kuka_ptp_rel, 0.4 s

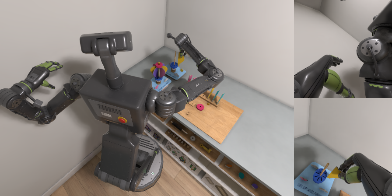R joints 84 40 -72 94 49 -87 74, 601 -205 203, 10 8 -99, 92 -39 6, 0, tips 15 39 125, 24 54 126, 6 55 125, -10 41 62, -21 39 57. L joints 139 138 -10 130 148 -110 7, 10 344 373, 69 14 -71, -73 17 -66, 96, tips 15 12 123, 21 -106 124, 4 -106 125, -13 -107 122, -28 -104 102. Torso joints 439. Base. Camera -345 -292 879, 57 23 -79, 33 -94 -4

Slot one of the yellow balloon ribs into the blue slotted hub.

R: PTP_REL {A1 -0.44, A2 -1.33, A3 0.26, A4 -0.86, A5 -0.28, A6 -0.78, A7 2.58}
